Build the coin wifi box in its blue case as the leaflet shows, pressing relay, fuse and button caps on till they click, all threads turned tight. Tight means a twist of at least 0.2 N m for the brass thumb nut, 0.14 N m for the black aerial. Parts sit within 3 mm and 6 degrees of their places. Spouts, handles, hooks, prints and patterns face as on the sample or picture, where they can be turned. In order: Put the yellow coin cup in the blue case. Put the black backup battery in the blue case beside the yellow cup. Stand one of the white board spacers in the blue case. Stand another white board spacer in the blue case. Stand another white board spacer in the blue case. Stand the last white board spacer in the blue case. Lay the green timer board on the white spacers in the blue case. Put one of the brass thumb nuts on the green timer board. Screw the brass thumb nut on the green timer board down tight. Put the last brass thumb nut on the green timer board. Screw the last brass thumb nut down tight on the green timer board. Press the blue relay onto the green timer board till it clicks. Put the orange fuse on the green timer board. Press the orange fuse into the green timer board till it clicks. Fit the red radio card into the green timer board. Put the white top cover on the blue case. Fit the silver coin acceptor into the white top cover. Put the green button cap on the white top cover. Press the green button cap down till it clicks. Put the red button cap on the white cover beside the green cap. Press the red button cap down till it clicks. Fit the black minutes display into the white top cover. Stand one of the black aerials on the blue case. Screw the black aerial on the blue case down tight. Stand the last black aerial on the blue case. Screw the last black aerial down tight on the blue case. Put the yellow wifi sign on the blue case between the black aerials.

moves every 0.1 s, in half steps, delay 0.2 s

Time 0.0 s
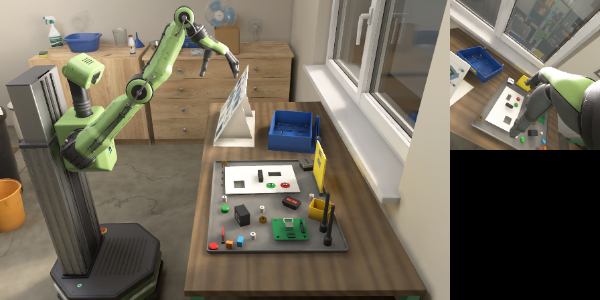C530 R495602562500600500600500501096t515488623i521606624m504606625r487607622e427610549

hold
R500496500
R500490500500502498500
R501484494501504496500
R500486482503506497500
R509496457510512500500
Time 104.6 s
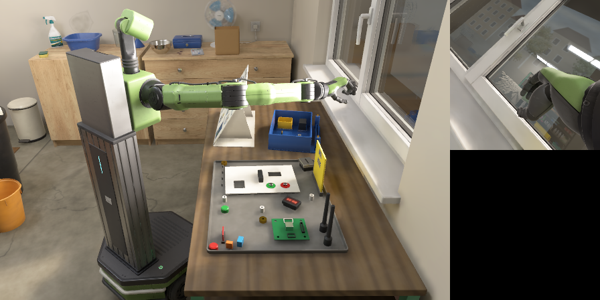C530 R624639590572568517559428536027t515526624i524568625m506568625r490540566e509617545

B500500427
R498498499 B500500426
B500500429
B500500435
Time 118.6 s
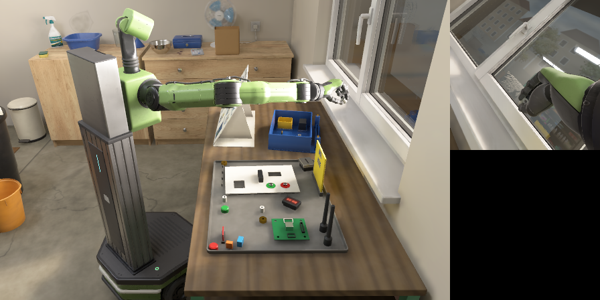C530 R615640588566572519559434547007t515535624i523555625m507559626r489543556e504611538

R462556552488478528500
R460558548488480528500
R456560546488482528500
R454562542490482529500
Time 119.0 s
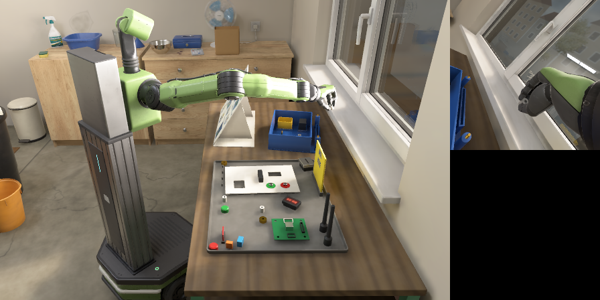C530 R607652600547585523560450562007t515535624i523555625m507559626r489543556e506606545

R452564539489484531500
R449566535487486530500
R447568531486486531500
R446570528487490530500
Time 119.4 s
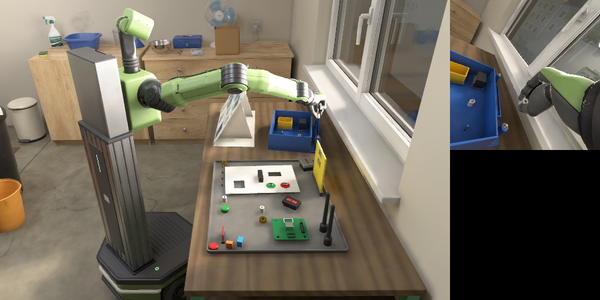C530 R597666609526594520561468573007t515535624i523555625m507559626r489543556e509603552

R449572523486494527500
R466572515486502515500
R484568507489508503500
R494556503492510498500
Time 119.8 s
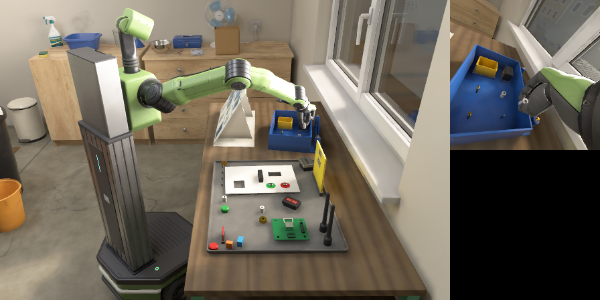C530 R585681615504599512560488579007t515535624i523555625m507559626r489543556e513603560

R497542501494508499500
R501520503
R500508500498502499500
hold
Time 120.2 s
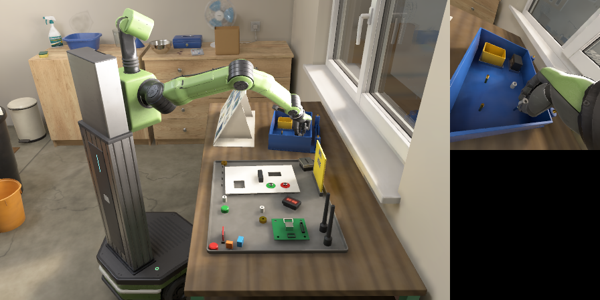C530 R583693615503600505564494576007t515535624i523555625m507559626r489543556e515605565

hold
hold
R499498502
hold
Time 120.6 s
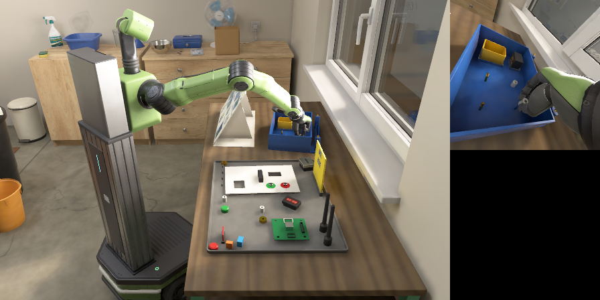C530 R583694615504600505565494576007t515535624i523555625m507559626r489543556e515606565

hold
Rt501510497i500498499m499492496
hold
hold
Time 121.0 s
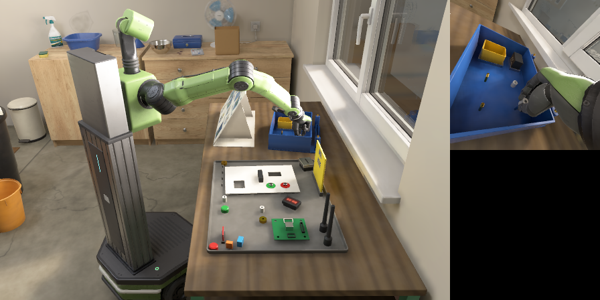C530 R583694616504600505565494576007t515535624i523555625m507559626r489543556e515606565

R498506499497500498500
R497512498496500495500
R497514501498502496500
R497512501499504497500
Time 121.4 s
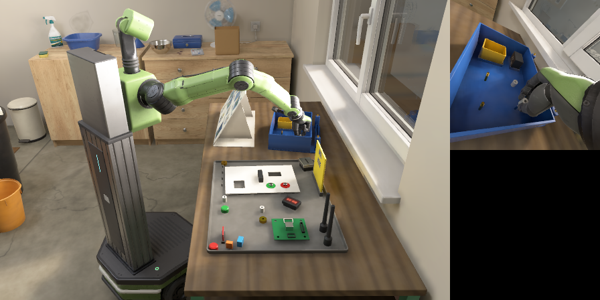C530 R583695615504600503565495576007t516535624i524555625m506558625r489543556e515605565

R500510500500504500500t500511497i499496499
R500508500500504500500
R502504501500504500500t499512496
hold
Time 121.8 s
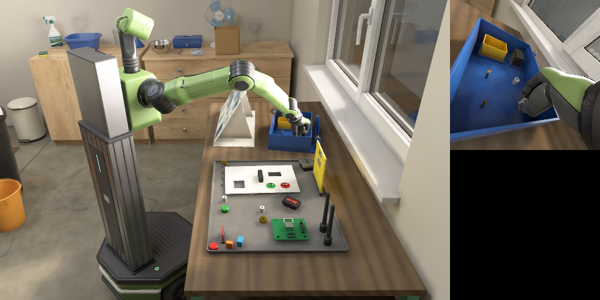C530 R582697615506600502567494574006t516535624i524555625m506558625r489543556e515606566

R500500500
Rt500512496
Ri499496498m499492496
hold
Rt500513495i499495498
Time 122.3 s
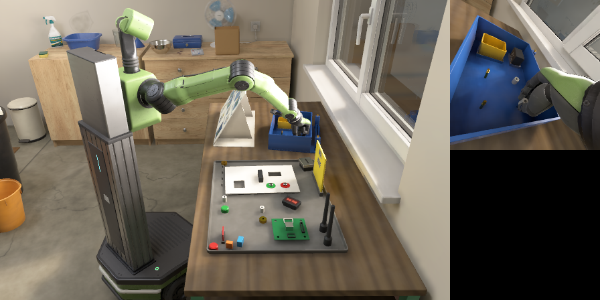C530 R583697615506600502568494573006t516535624i524555625m506558625r489543556e516606566

hold
Rt500514496
Rm500492497
hold
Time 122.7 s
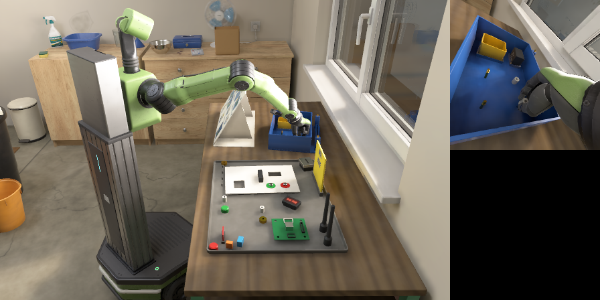C530 R583697615506600502568494573006t516535624i524555625m505558625r489543556e516606566

hold
hold
R498506499502504501500
R498510499502508504500
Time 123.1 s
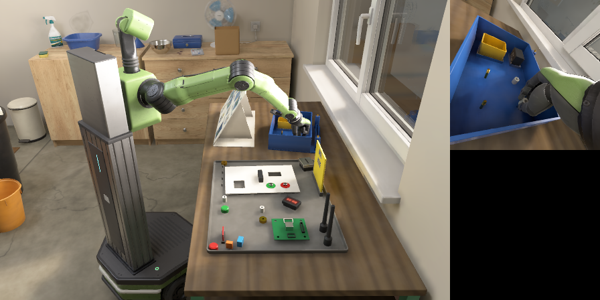C530 R583697615506600502568494573005t516536624i524555625m505558625r489543556e516606566

R498514499502510504500t499513495m500491495
R500514500500508500500
R500514500500508500500
R500512500500508500500
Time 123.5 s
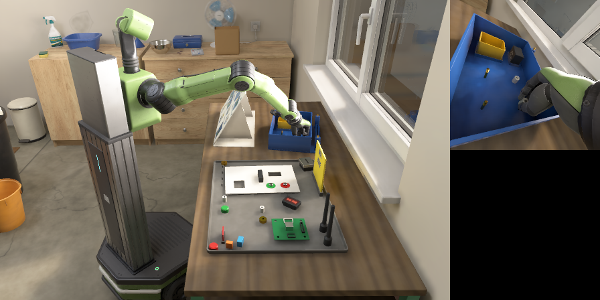C530 R582699615504600503571495570005t516536624i524555625m505558625r489543556e516606567

R500510500500506500500
R500506500
R500502500500502500500
hold
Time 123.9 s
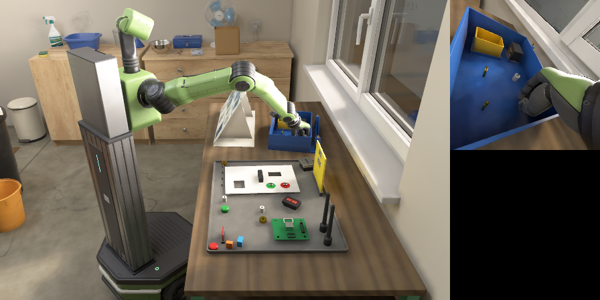C530 R582702615505600503575495566005t516536624i524555625m505558625r489543556e516607568

hold
Rt499510497i499496499m500493498
Rt500503499i499499499m500498499
Rt500499500i500501500m500501500
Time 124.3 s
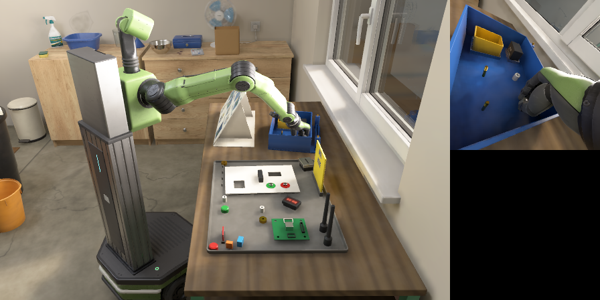C530 R582702615505600503575495566005t516536624i524555625m505558625r489543556e516607568

Rt500498500i500502500m500502500
Rt500497500i500503500m500503500
Rt500496500i500504500m500504500
Rt500492500i501512500m500509500r500498504
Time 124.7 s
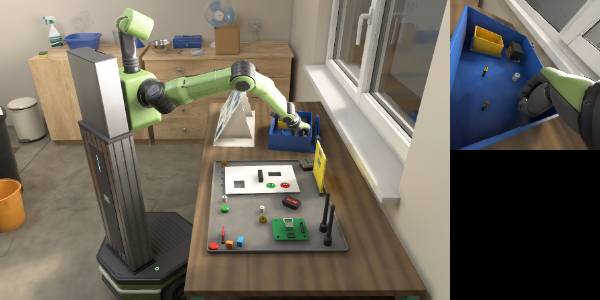C530 R582702615505600503575495566009t516534624i524556625m506560625r489543556e516607568

Ri500510500m500506500r501497506
Rm501504500r501498507
Ri499502500r500499506
Rt499499500r500500504
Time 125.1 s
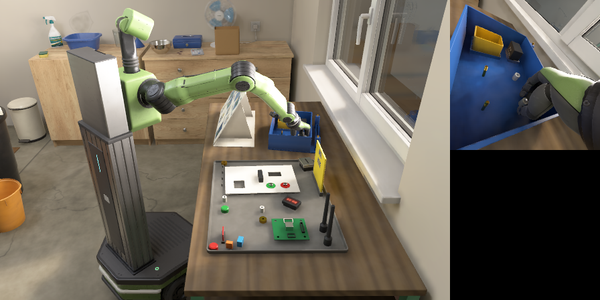C530 R582702615505600503575495566025t516527624i525567625m506568625r490541559e516607568

hold
Rr500500501
Rr500500501
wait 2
R499496502
R499484502e500484500
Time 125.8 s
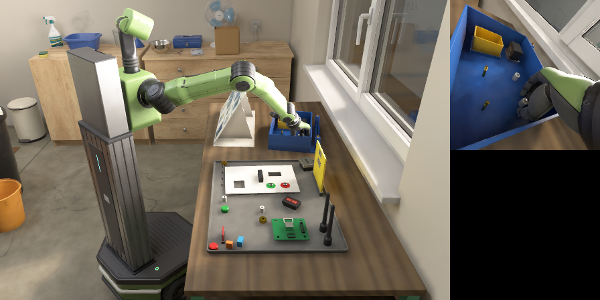C530 R582702615505600503575495566028t515525624i524569625m507569625r490540566e516607568

R498474499e500472500
R498470499e501470498
R498484499
hold
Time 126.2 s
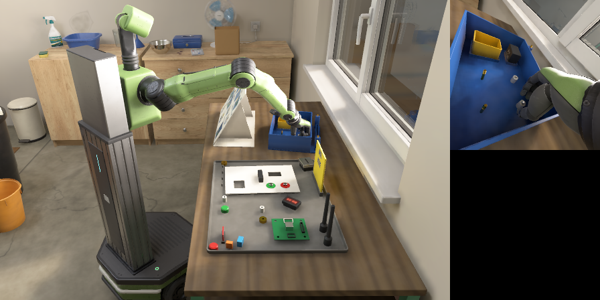C530 R582698615505600503575495566028t515525624i524569625m507569625r490540566e516604568

hold
hold
hold
R499478502504496500500
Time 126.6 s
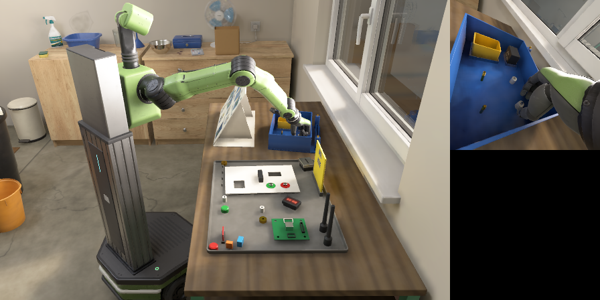C530 R582697615504600503575495566028t515525624i524569625m507569625r490540566e516602568

R501456503509490501500
R501434505511484502500
R497426512511482504500
R482438522510480499500
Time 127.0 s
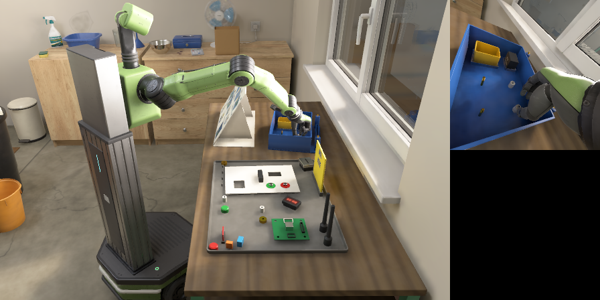C530 R583691616504600507572492569028t515525624i524569625m507569625r490540566e515601565

R467460529510480492500
R459484527509484489500
R464498521506490490500
R479504511
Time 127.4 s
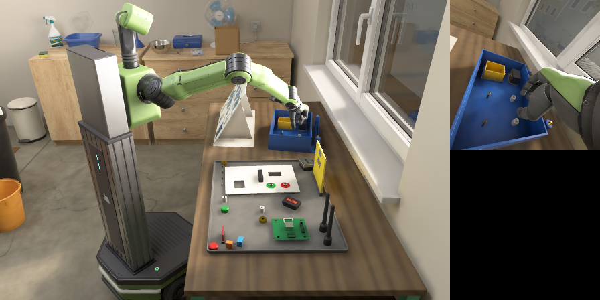C530 R578680621505599515561485578028t515525624i524569625m507569625r490540566e512598560

hold
hold
R498498499
hold
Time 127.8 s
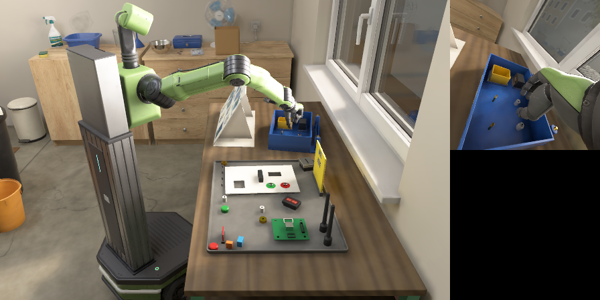C530 R575681623508598517558482579028t515525624i524569625m507569625r490540566e511598556

hold
B500500495
B500500485
R500500500 B500500473
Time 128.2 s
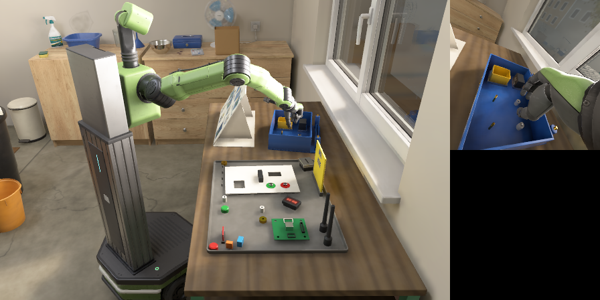C530 R574680623508598517558482579028t515525624i524569625m507569625r490540566e511598556

R501500498 B500500463
B500500454
R501500498 B500500445
B500500437
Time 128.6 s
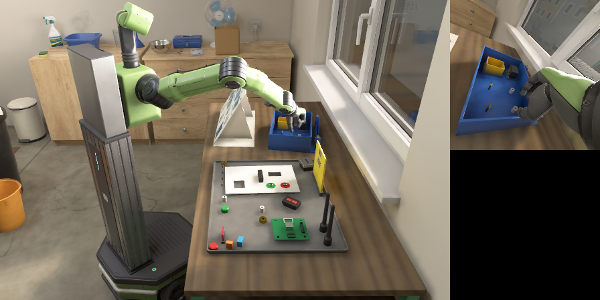C530 R576681608509598516565482574028t515525624i524569625m507569625r490540566e508598549

B500500430
B500500425
R500500500 B500500421
R500500500 B500500418
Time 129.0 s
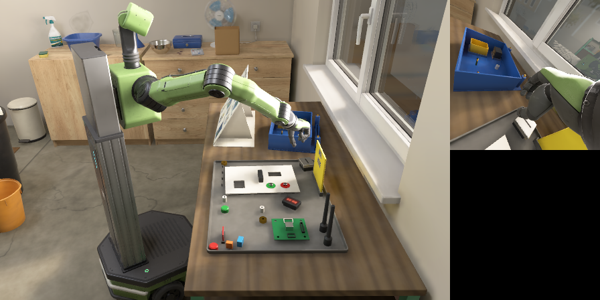C530 R573681573512598514578482560028t515525624i524569625m507569625r490540566e496598530

B500500416
B500500417
R500500500 B500500419
B500500423
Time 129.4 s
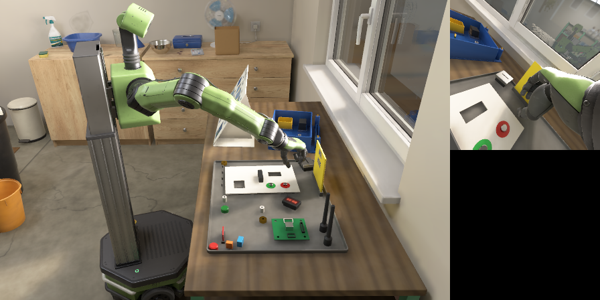C530 R561681532515598511590482540028t515525624i524569625m507569625r490540566e476598508

B500500427
B500500433
B500500440
B500500449
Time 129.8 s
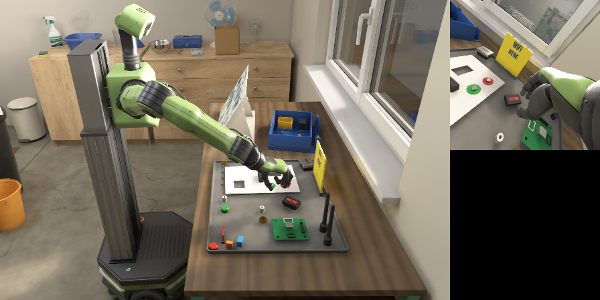C530 R541681497517598507596482519028t515525624i524569625m507569625r490540566e452598492

R501498504 B500500458
B500500468
B500500478
R503500501 B500500490
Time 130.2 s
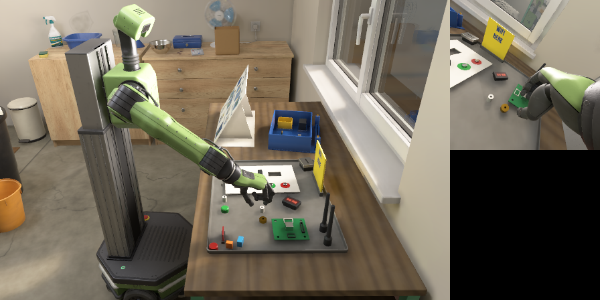C530 R524681478518598505598481506028t515525624i524569625m507569625r490540566e434598485

R503500503
hold
hold
hold
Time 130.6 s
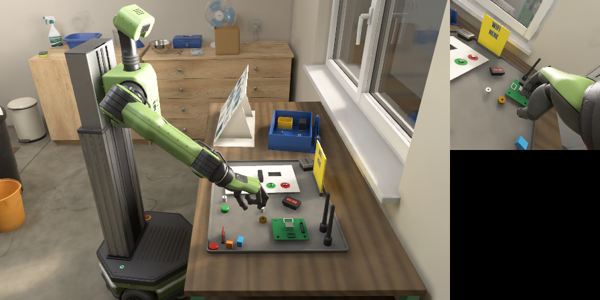C530 R520680475518598504598482503028t515525624i524569625m507569625r490540566e429598483

R496504517497498497500
R492510535495496491500
R488514552491494488500
R483518562489494487500
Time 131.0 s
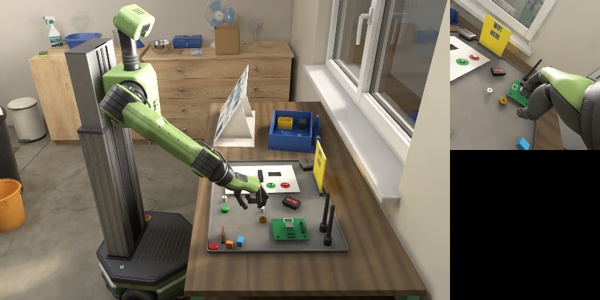C530 R520681477520598503598480504028t515525624i524569625m507569625r490540566e429598483

R476518576489496487500
R469518585486496486500
R459516589487496488500
R454514586488498492500
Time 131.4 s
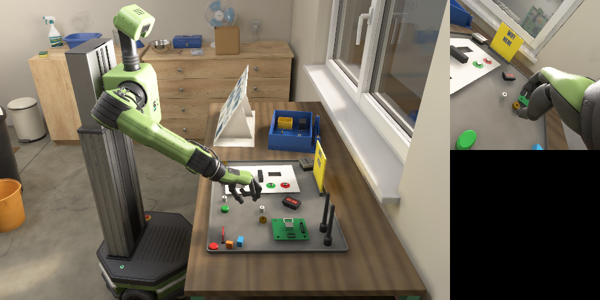C530 R517685491529596496596472509028t515525624i524569625m507569625r490540566e423601481

R449514580490498495500
R447516572491498499500
R450522558495498504500
R456528541499498509500
